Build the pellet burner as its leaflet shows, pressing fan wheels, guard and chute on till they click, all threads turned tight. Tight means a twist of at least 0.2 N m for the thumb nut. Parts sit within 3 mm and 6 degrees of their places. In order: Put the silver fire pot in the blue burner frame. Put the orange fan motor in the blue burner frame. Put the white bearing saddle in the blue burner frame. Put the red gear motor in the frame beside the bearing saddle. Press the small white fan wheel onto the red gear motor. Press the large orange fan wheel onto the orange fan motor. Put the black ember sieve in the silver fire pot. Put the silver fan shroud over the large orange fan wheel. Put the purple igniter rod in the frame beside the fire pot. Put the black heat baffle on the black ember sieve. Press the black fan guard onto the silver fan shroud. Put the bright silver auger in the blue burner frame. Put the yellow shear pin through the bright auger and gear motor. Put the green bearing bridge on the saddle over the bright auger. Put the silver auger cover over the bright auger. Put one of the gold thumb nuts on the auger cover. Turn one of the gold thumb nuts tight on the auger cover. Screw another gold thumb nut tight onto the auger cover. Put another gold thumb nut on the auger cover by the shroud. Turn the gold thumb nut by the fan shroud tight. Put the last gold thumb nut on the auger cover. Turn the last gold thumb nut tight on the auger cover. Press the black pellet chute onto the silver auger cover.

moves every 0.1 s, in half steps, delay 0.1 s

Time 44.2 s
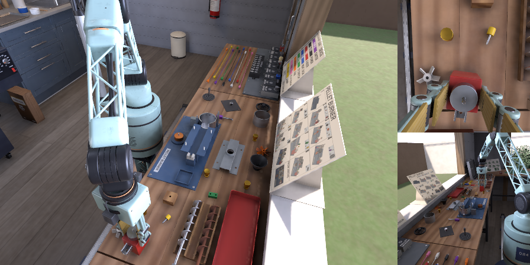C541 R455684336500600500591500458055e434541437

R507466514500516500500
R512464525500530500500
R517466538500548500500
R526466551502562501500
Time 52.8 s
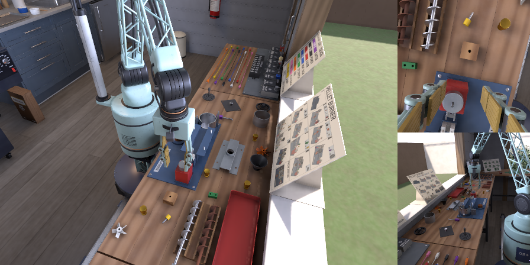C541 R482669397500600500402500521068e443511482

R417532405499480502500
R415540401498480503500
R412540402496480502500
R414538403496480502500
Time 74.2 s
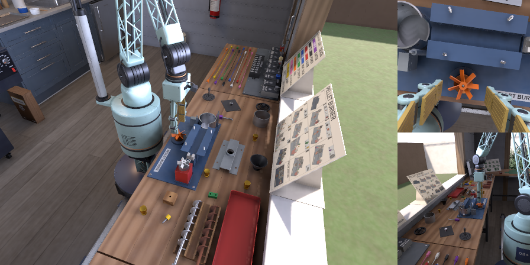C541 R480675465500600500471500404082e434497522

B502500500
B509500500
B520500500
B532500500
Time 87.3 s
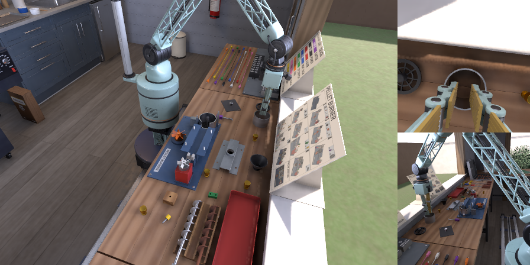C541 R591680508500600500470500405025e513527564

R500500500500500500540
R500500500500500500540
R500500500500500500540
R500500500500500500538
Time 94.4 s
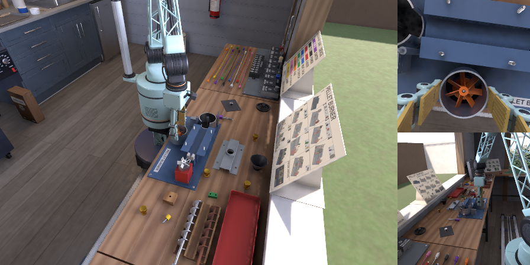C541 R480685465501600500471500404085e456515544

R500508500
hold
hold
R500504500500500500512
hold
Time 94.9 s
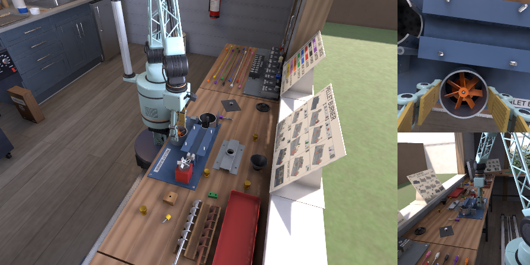C541 R480686465501600500471500404085e457516543

hold
hold
hold
hold
R502488501
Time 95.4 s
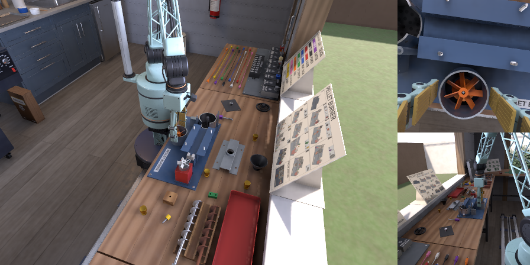C541 R480687465501600500471500404097e457516543

R501468503
R507450507
R518444517
R535444534
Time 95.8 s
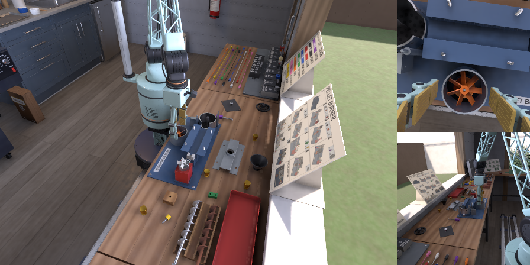C541 R480681466501600500471500404097e456513547

R553444550
R567452562
R574468569502498501500
R579484575503498499500
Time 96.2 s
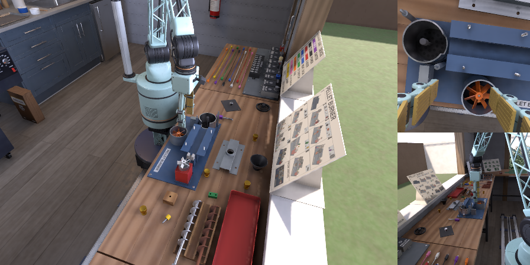C541 R490670475500600499470499404097e458508559

R590496585
R594498593
R598502595
R592500589
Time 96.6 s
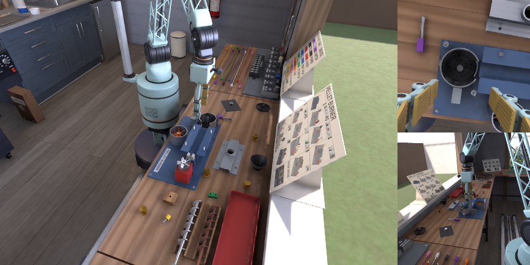C541 R508667492499600499471498404097e464505570

R585502582505498496500
R574506569
R560512555
R542526541
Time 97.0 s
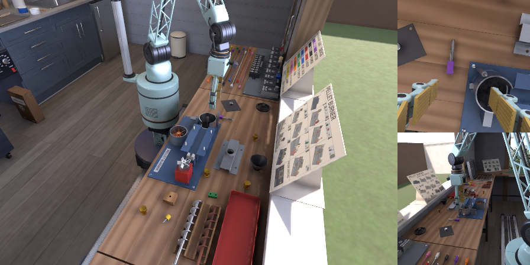C541 R526668509498600498472498404097e471504578

R526544525
R514554512
R505546503
R499530502
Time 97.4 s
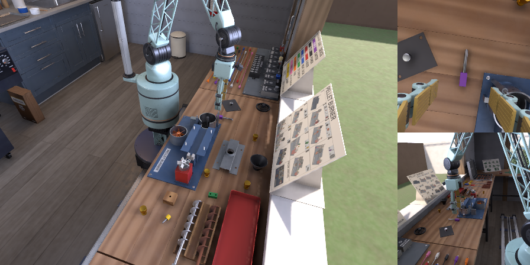C541 R533675515499600500472499404097e477506576

R500512500
hold
hold
hold
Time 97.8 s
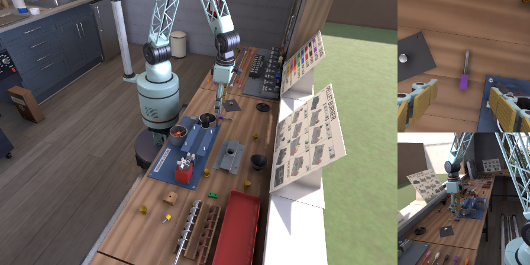C541 R533679515500600500472500404097e479507573

R500502500500500500460
R500502500500500500460
R500500500500500500460
R500500500500500500460
R500500500500500500460
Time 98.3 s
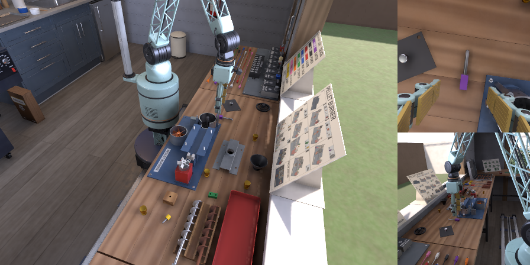C541 R533679515500600500472501404083e479507573

R500500500500500500464
hold
hold
hold
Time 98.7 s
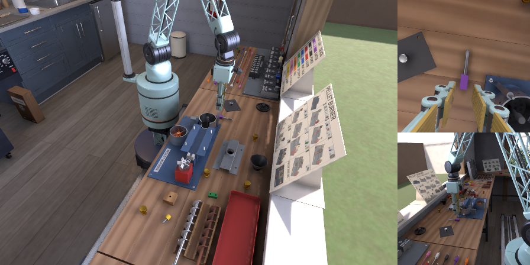C541 R533679515500600500472501404033e479507573

hold
R500508500
R500524500
R500540500
R500548500
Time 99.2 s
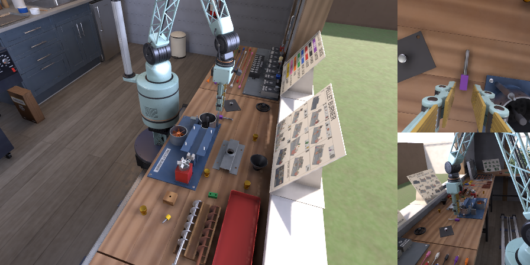C541 R533681515500600500472501404033e480508572

R500550500
R500552500
R500546500498498499500
R500534500
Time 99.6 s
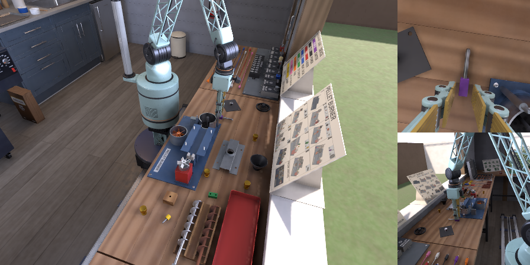C541 R533692515500600501472501404033e485512566

R500520500
R500510500
hold
hold
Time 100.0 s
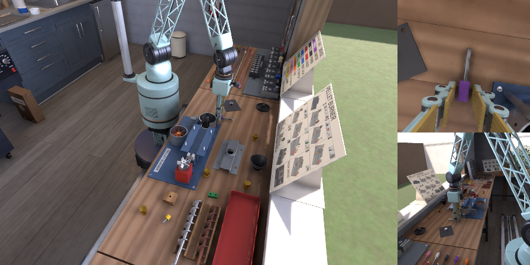C541 R533697515500600500473500404033e488514563

hold
R500500500500500500468
hold
hold
hold
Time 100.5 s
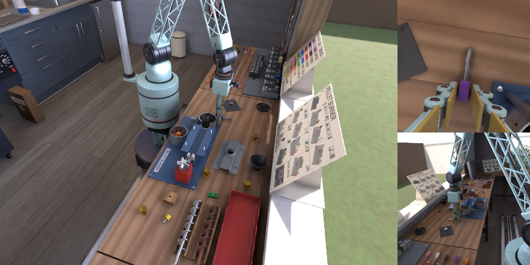C541 R533697515500600500473500404021e488514563

hold
hold
R496490499
R489472498
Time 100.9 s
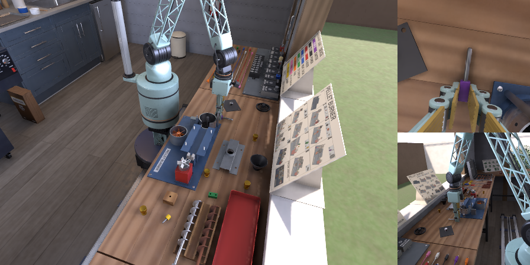C541 R533697515500600500473500404017e488514563

R468452493
R441442487
R413436482502502501500
R396434478
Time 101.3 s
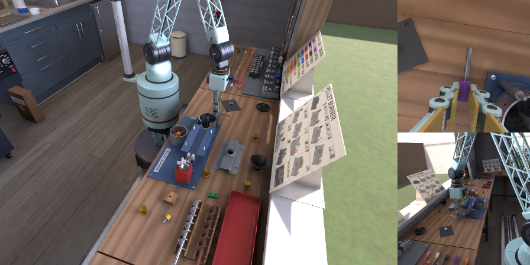C541 R526689513501600500473500404017e480510568

R388440477
R381458475
R377478475500502507500
R375494474
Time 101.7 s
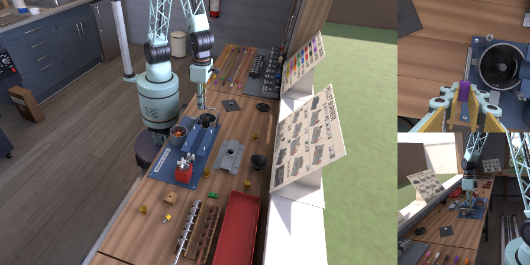C541 R504677509503600501472502404017e462503575

R384510475
R401524479
R425534483497502508500
R449542490
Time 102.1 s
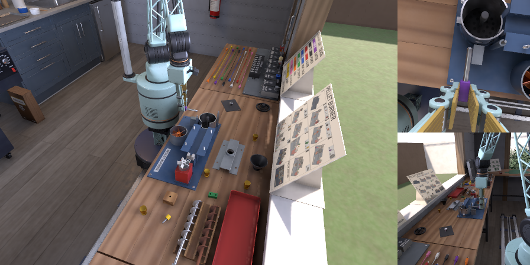C541 R480678504503600501471502404017e451502573

R472544495
R488542497
R497528501
R500514500
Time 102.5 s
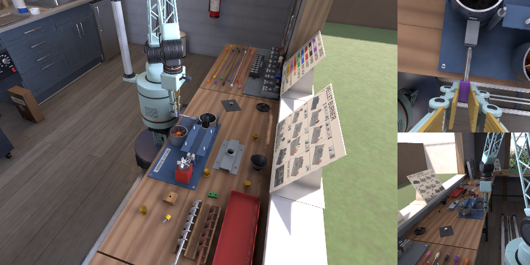C541 R472686503501600500471501404017e452504566

hold
hold
R507500497
R511500495500498500500
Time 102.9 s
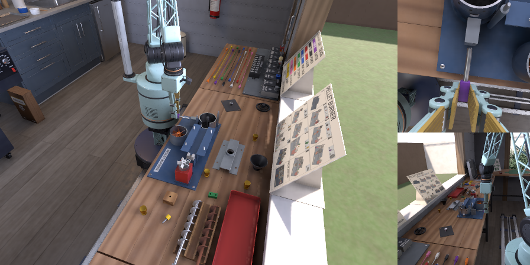C541 R472688503500600500471500404017e452505565

R512500496
R508500498
R507500500
R506500499
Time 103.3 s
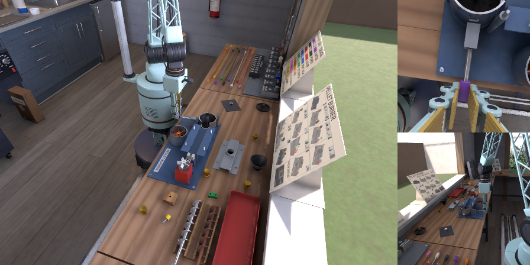C541 R474688502500600500471500404017e453505564

R506500499
hold
hold
hold
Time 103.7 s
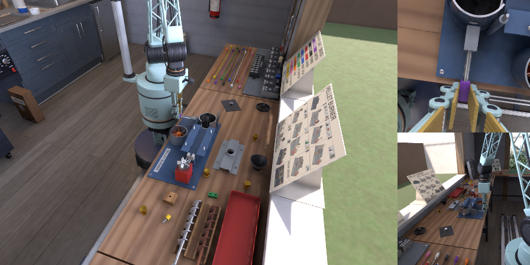C541 R475688502500600500472500404017e454505564

R512500496
R524500492
R537500489
R539500488
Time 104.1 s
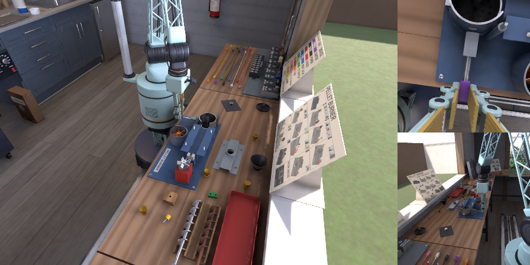C541 R479688501500600500472500404017e455506564

R542502488
R537502489
R530502491
R521500495
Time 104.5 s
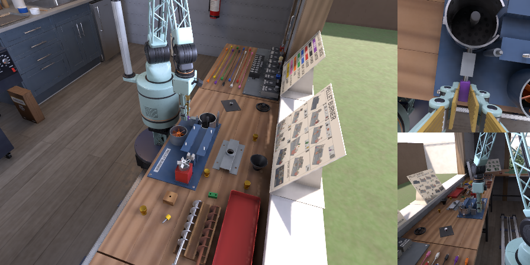C541 R487688499499600500472500404017e459507562

R511500498
hold
hold
R503502499501500498517
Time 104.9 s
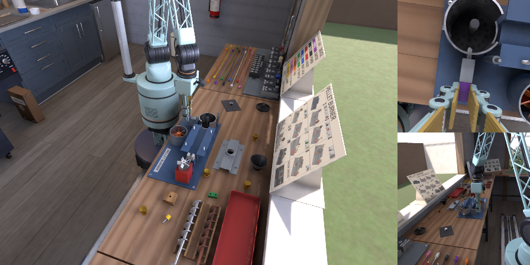C541 R488688498500600500471500404017e461507561

hold
R501500498500500500500
hold
R500500500
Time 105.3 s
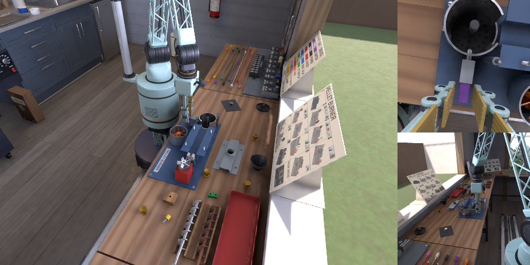C541 R489688498500600500471500404034e461508561

hold
R500490500
R500470500
R506458506
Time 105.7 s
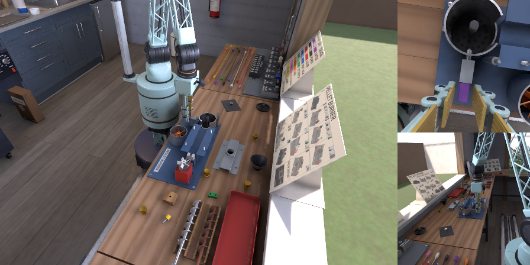C541 R489687498500600500471500404034e461507562

R517460514
R539474529
R561488546
R582500565
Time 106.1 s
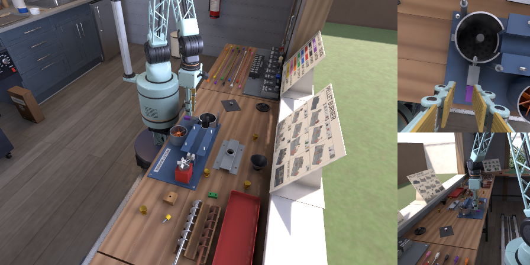C541 R494680502500600500471500404034e460504569

R595510577
R607514582
R608516583
R607516584
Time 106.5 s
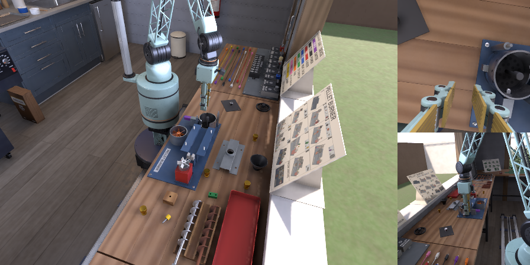C541 R515681518498600499471498404034e469504576

R607518584
R604518582
R597516578
R587514568
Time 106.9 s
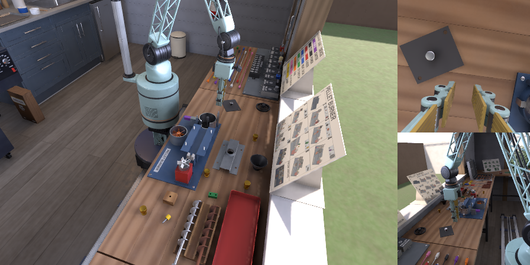C541 R537685534497600498471497404034e482506581

R574512558
R556512545
R539514531
R524512518
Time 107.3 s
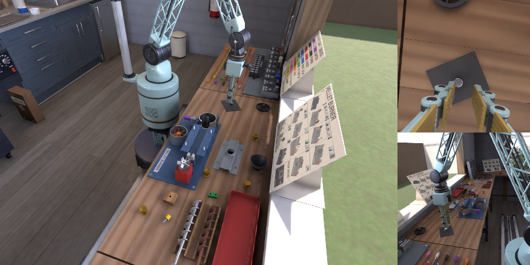C541 R551687545498600499471498404034e491508585

hold
hold
hold
hold
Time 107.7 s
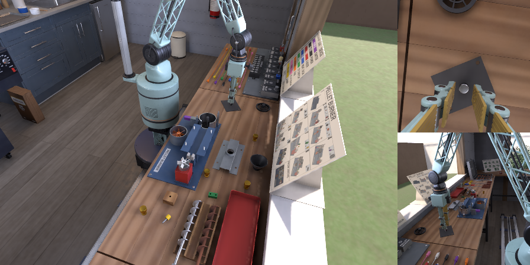C541 R553688547499600500471500404034e493509585

R501516498
R501532498
R503540499
R500530500
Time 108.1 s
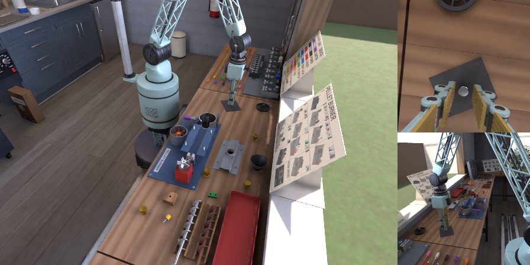C541 R553693547500600500471500404034e495511583

R500516500
hold
hold
hold
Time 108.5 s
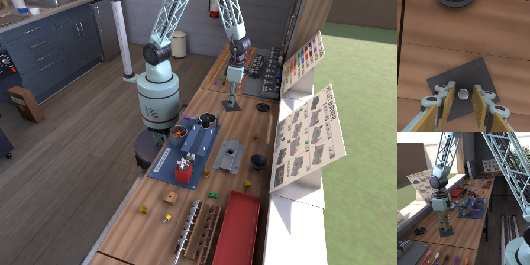C541 R553696547500600500471500404034e498512581

R500500500500500500466
hold
hold
hold
hold
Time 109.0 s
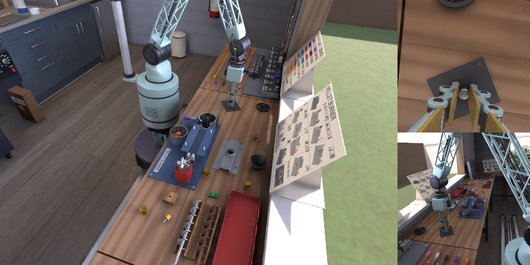C541 R553696547500600500471500404019e498512581

hold
R500498500
R498484496500504500500
R494468491500510500500
R486458478500522500500
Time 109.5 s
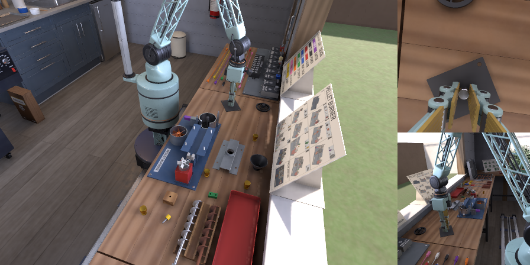C541 R553695546500600500470500404019e498512582

R479456467500536500500
R469450450500552500500
R460444437500564500500
R453436427499574502500
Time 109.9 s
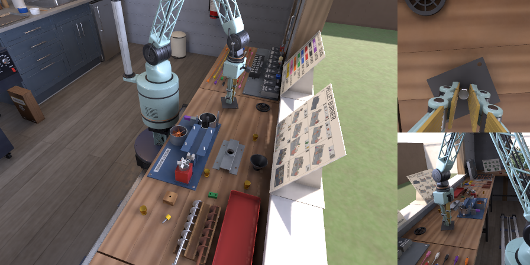C541 R549686540501600501447501415019e489508582

R452434424499578502500
R453436427498576503500
R457444432498570503500
R462456438498562503500
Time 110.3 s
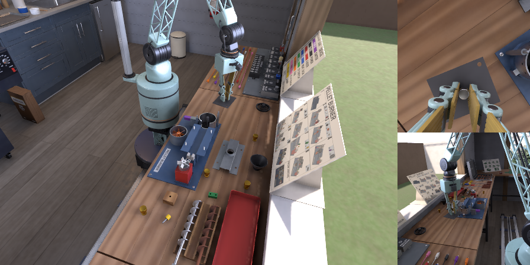C541 R538672525502600501411502455019e476504582

R464468442498560503500
R462484438499564504500
R457494432499572504500
R456500426498574503500
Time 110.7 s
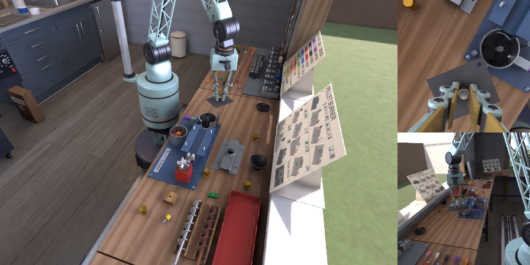C541 R530665512501600501400501500019e471503579

R455502431498572503500
R462500438496564502500
R467500446496556502500
R473502458496544502500
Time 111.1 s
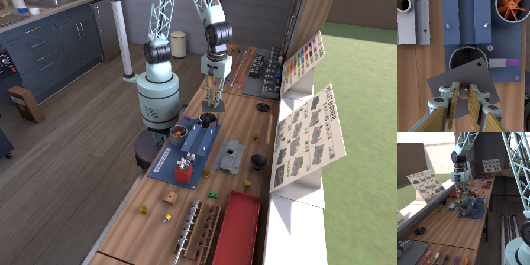C541 R521665498501600502413500550019e468505572

R477506465499536502500
R487512477499524502500
R491516484499514502500
R496512495
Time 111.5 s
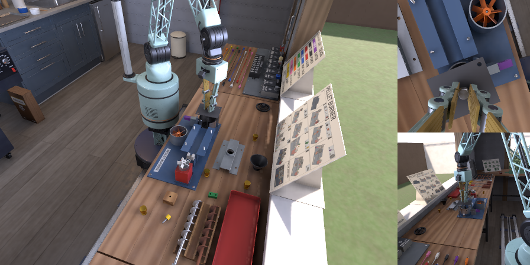C541 R516667491501600501430500571019e468507567

hold
hold
hold
R501500498
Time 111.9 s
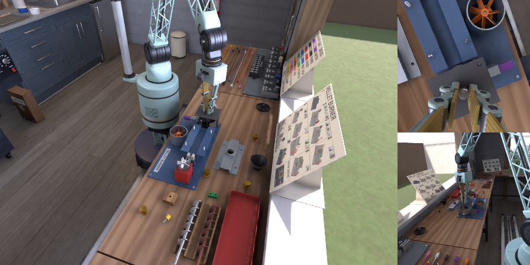C541 R515668490500600500432500573019e468507566

R501502498500502500500
R500506500
R499510502
R500512500
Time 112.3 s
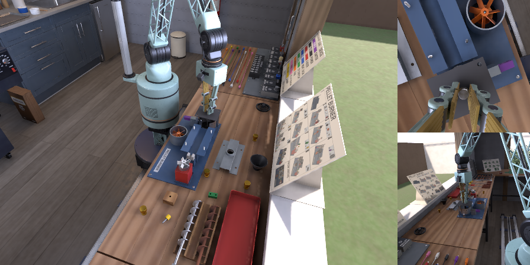C541 R516669490500600501432500574019e469507566

R500512500
R500512500
R500510500
R500506500
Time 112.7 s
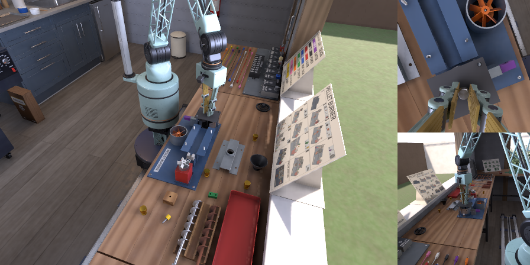C541 R515672490500600501432500573019e469508564

hold
hold
R500502500500500500515
hold
hold
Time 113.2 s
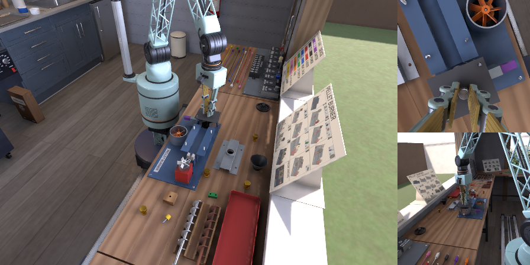C541 R515673490500600500432500573019e470508564

hold
hold
hold
R502490501
R502472501
